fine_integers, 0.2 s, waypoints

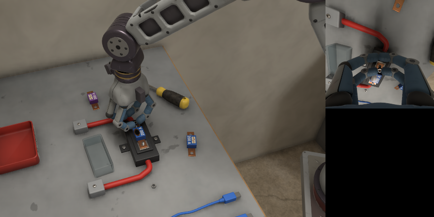R 862 -31 42, 0 0 -100, -59 -81 0, 0, tips 18 -8 130, 18 5 130, -18 11 131, -18 -12 130. Base. Camera 643 572 715, 16 -69 -70, -97 -23 0
86240,-3145,4239,-29821,9751,-29,0,1831,-803,13006,1842,485,13019,-1842,1054,13072,-1842,-1183,13050,0,0,0

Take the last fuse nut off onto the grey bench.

86237,-3146,5171,-29822,9761,-20,0,1830,-612,12943,1842,251,12874,-1842,631,12887,-1842,-872,12947,1,15,-1
